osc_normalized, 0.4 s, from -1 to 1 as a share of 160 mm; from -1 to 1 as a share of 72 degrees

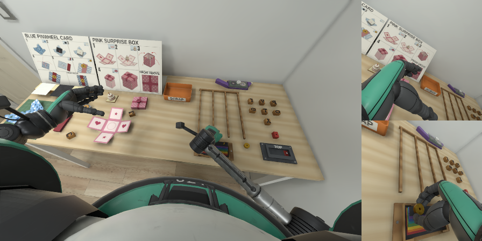R 353 -78 49, 0 -1 -100, 87 -50 0, 23, tips 16 28 124, 23 65 126, 6 66 126, -11 43 56, -22 42 51. L 350 322 285, 43 -84 -33, -90 -44 -3, 96, tips 15 12 123, 21 -106 124, 4 -106 125, -13 -107 122, -28 -104 102. Base. Camera 80 10 618, 55 6 -84, 12 -99 0

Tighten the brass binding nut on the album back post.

[-0.003, -0.003, -0.004, 0.000, 0.008, 0.680, 0.41, 0.000, -0.009, -0.001, 0.002, 0.013, 0.001, 0.000, 0.009, -0.001, 0.000, 0.000, 0.000, 0.000, 0.000, 0.000, 0.000, 0.000, 0.000, 0.000, 0.000, 0.000, -1.00, 0.000, 0.000, 0.000, 0.000, 0.000, 0.000, 0.000, 0.000, 0.000, 0.000, 0.000, 0.000, 0.000, 0.000, 0.000, 0.000, 0.000, 0.000]
